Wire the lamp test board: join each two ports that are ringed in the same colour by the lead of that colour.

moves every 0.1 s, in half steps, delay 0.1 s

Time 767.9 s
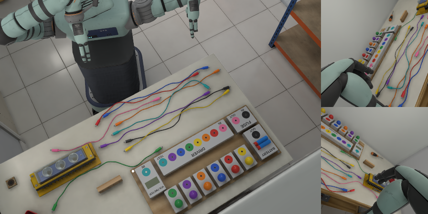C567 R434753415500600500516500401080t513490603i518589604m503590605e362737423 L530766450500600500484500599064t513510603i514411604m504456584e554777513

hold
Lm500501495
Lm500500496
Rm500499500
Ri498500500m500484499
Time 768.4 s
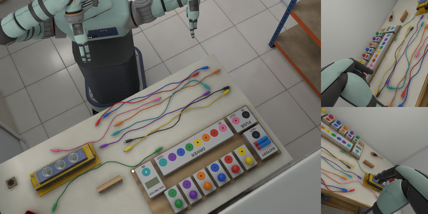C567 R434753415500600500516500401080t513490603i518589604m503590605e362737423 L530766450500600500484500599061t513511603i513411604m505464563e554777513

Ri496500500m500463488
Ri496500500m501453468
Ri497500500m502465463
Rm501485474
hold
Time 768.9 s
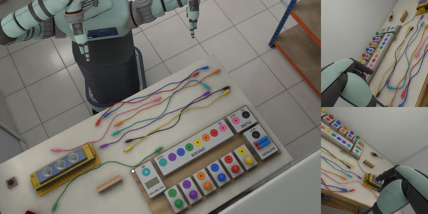C567 R434753415500600500516500401061t513490603i513589604m505538572e362737423 L530766450500600500484500599061t513511603i513411604m505463563e554777513

Rm500499495
Rm500500496
hold
R500498502500500498500
R504500501501498496500e499502496
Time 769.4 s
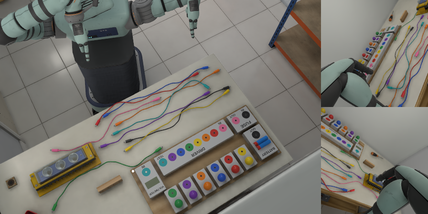C567 R434753415500600500516500401061t513489603i513589604m505537563e362737423 L530766450500600500484500599061t513511603i513411604m505463563e554777513

R507502503503498493500e498502498
R509504504504498491500e495504497
R515506505508496488500e495504497
R520508509511494484500e493504497
R525510514514494479500e491506496
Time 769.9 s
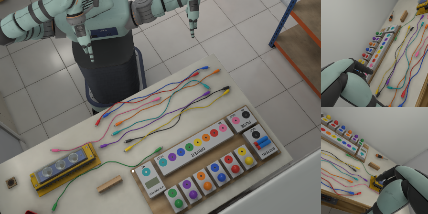C567 R438755416508600506519504402061t513489603i513589604m505537563e362737423 L530766450500600500484500599061t513511603i513411604m505463563e554777513

R530510521520496474500e491506496
R536508528527496471500e489504496
R541504535534498465500e489506494 L498496502
R544498543543502460500e487508494
R548492550553506456500e485508495
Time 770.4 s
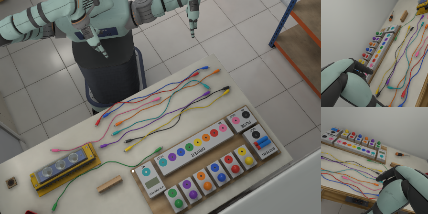C567 R449757424534589530525522406061t513489603i513589604m505537563e359738422 L531766450500600500484500599061t513511603i513411604m505463563e554777513

R549480554564510452500e483508495
R547462554576516449500e481508495
R543446547586522450500e482510493
R539428534597526450500e480510493
R531414515609530450500e479512494
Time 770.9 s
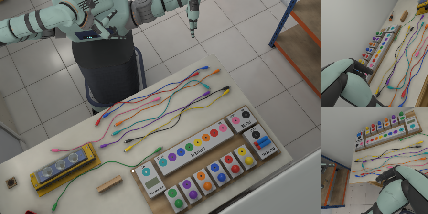C567 R464746438571528564533568434061t513489603i513589604m505537563e354739422 L531766450500600500484500599061t513511603i513411604m505463563e554777513

R522406486617536450500e479514494
R509406452626540453500e479514494
R497412419632540453500e481512495
R482430391636544453500
R468458370642546454500
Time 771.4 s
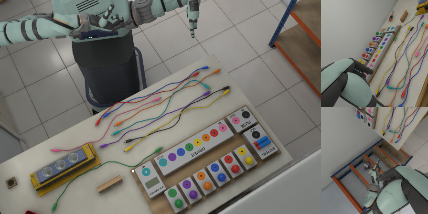C567 R469719424579439509560579513061t513489603i513589604m505537563e349741422 L530766450500600500484500599061t513511603i513411604m505463563e554777513

R453488354644546451500
R438524349639548448500e486516490
R421556356633554447500e485512495
R409584372623558449500e485512495
R400604396613562451500e487510496
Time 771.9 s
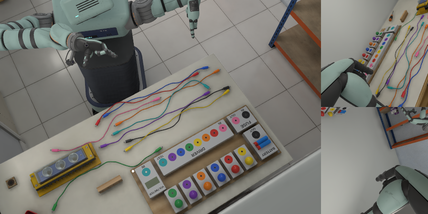C567 R454723385535464414593505536061t513489603i513589604m505537563e344745420 L531766450500600500484500599061t513511603i513411604m505463563e554777513

R394614422602566455500
R391618447588570459500
R389614472575572468500e491510498
R393606491564572474500e493510495
R398592507554568482500e493508497
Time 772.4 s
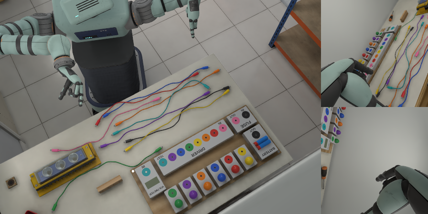C567 R420761365474553419580464451061t513489603i513589604m505537563e339748420 L530766450500600500484500599061t513511603i513411604m505463563e554777513

R406576519543562488500e493506497
R416562528533558494500e497506496
R426548528526550499500e497506496
R436538526521542502500e497506496
R445528524517536505500e499504496
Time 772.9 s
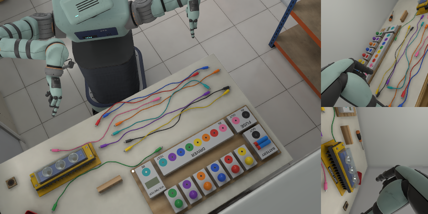C567 R396780371447577463538483409061t513489603i513589604m505537563e336750420 L531766450500600500484500599061t513511603i513411604m505463563e554777513

R456520524513530506500e499504496
R463514521509522504500e499506496
R472510515507516505500e500504498
R479506510505512503500e502502498
R487502506502508502500e501504496
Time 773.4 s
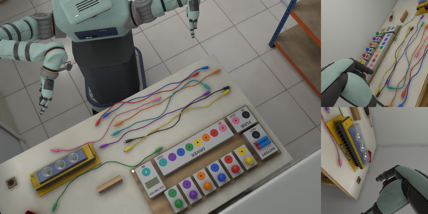C567 R386786377438577484518493402061t513489603i513589604m505537563e335751420 L530766450500600500484500599061t513511603i513411604m505463563e554777513

hold
hold
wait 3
R496496503
R497494505
hold
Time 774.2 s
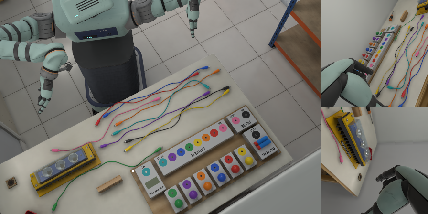C567 R385786377437577486515494401061t513489603i513589604m505537563e335751420 L531766450500600500484500599061t513511603i513411604m505463563e554777513

hold
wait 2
L498498500
L502502500500498500500
L506506499e503508493
L508510497500498502500e506514489
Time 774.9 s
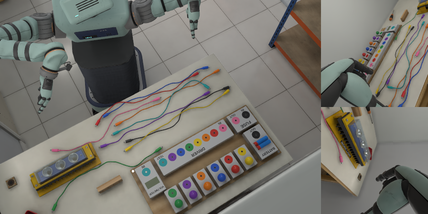C567 R384785378437577486515494401061t513489603i513589604m505537563e335751420 L531766449500600500484500599061t513511603i513411604m505463563e554777513

L509512494500496502500e506516489
L511516492500494502500e506518491
L512520488500494502500e506518489
L514522485502496502500e508520486
R496498503 L513526483502496502500e509524482
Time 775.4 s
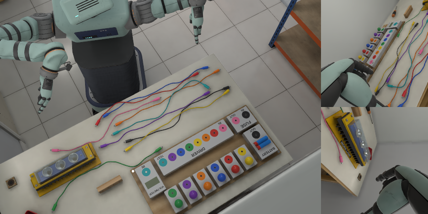C567 R384785378437577486515494401061t513489603i513589604m505537563e335751420 L535772446497600501480498598061t513511603i513411604m505463563e555782511

L511530480502496502500e509526480
L510532476502496502500e509530474
L507532470502498502500e508526468
L502534467504500501500e508526468
L499536464504500501500e507524460
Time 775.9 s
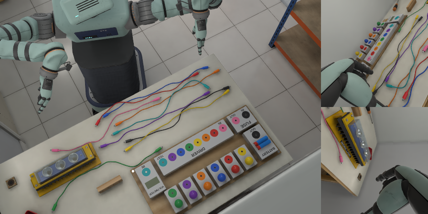C567 R384785378437577486515494401061t513489603i513589604m505537563e334751420 L538782439495600504477495597061t513511603i513411604m505463563e558790506

L494534458504500499500e508526454
L488532455504502497500e505520450
L481530453505504495500e504516446
L476528449505506493500e502510443
Re501504496 L470522449502506491500e497504442
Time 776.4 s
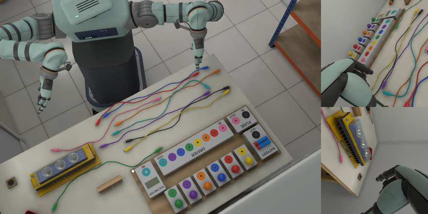C567 R384785378437577486515494401061t513489603i513589604m505537563e334751420 L536792426498600509479490597061t513511603i513411604m505463563e559796493

Re501502496 L467518451502508489500e497502440
L465512454501508486500e493494440
L463510456501508484500e491492439
L461506456501508482500e489486441
L462500460500506480500e485478442
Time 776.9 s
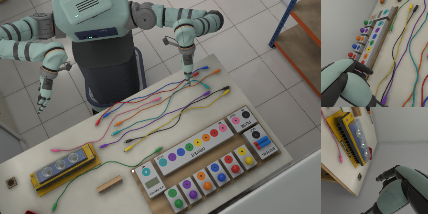C567 R384785378437577486515494401061t513489603i513589604m505537563e334751420 L527797412512599512484489598061t513511603i513411604m505463563e558794478

L463494464498506480500e484474448
L466490470498506478500e483468454
L471488475498506476500e483464460
Re502502498 L474484478496504476500e482464467
L478484482496502478500e481464473
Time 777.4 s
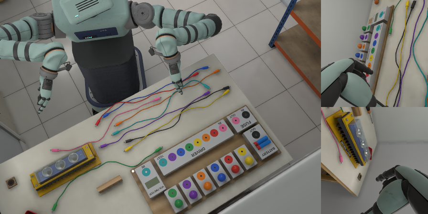C567 R384785378437577486515494401061t513489603i513589604m505537563e334750420 L519795403534594511487493599061t513511603i513411604m505463563e554784466

L483484485496502478500e482466477
L488478488494500479500e483462485
L491478494494500479500e484464489
L493478497494500481500e484468491
L496482499495498483500e487472494
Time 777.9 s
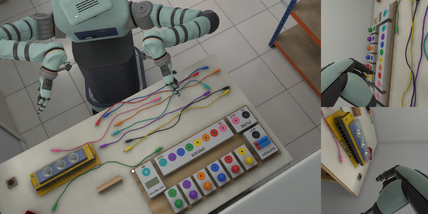C567 R384785378437577486515494401061t513489603i513589604m505537563e334750421 L516791399552585507487500599061t513511603i513411604m505463563e549773461

L500482498495498485500e487474496
L500482500498498488500e491480498
L500484502498498490500e491482498
L501488504496498491500e494486499
L501490504e493492497
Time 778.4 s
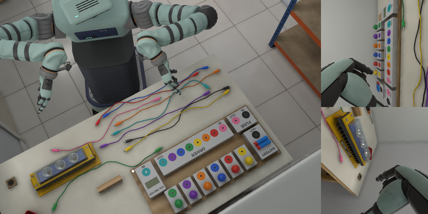C567 R384785378437577486515494401061t513489603i513589604m505537563e334750421 L517786398563578506485505599061t513511603i513411604m505463563e546766461

L500492502499500496500
L500496500500500498500
hold
hold
L497496505
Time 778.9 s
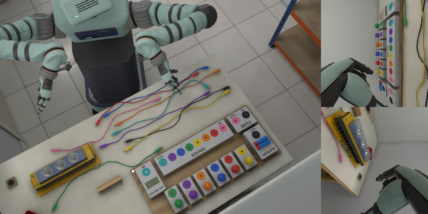C567 R384785378437577486515494401061t513489603i513589604m505537563e334750421 L517786398564576505485506599061t513511603i513411604m505463563e545764462

hold
B504496508
B512488523
B520480539
B527474552
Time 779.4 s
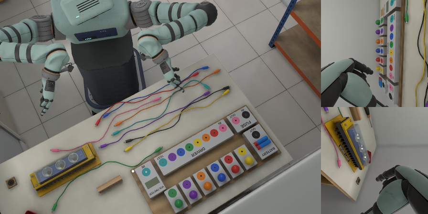C567 R389785373438576482520493402061t513489603i513589604m505537563e336750415 L520785400564577508480506598061t513511603i513411604m505463563e545764463

B533470561
B536469565
B535469564
B531471558
B525476549
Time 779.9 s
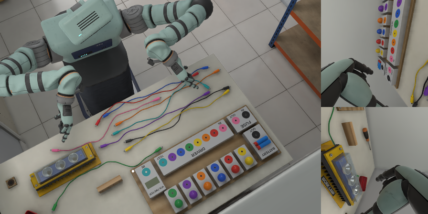C567 R407786349443577470540494409061t513489603i513589604m505537563e349751378 L531786403561576522460506592061t513511603i513411604m505463563e542764472

B518484534
B509491518
hold
hold
hold
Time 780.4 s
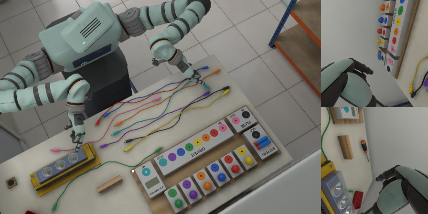C567 R419785340447577464550494414061t513489603i513589604m505537563e357750362 L536786407558576528450506586061t513511603i513411604m505463563e539764477

hold
hold
hold
hold
L496496503
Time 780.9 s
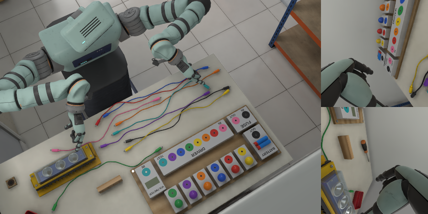C567 R420786340447577464550494414061t513489603i513589604m505537563e358750362 L536786407558576528450506587061t513511603i513411604m505463563e539764476

L490500492500504498500t500494501i500505501
L484502479502508498500t500489501i500511501
L470508457502512498500t500488501i500513501
L458512437500514498500t500488500i500513500
L452514425499514496500t500488500i500513500
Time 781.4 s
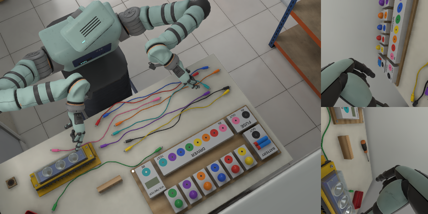C567 R420785340447577464550494414061t513489603i513589604m505537563e357750362 L532788399561575525456506590043t513499605i513424605m505463563e539764471

L449516420501514496500t500488500i500512500
L446516418501514496500t500488500i500512500
L446516418499514496500t500490500i500511500
L447518420500514498500t500492500i500505500
L447520420500514498500t500502500i500501500
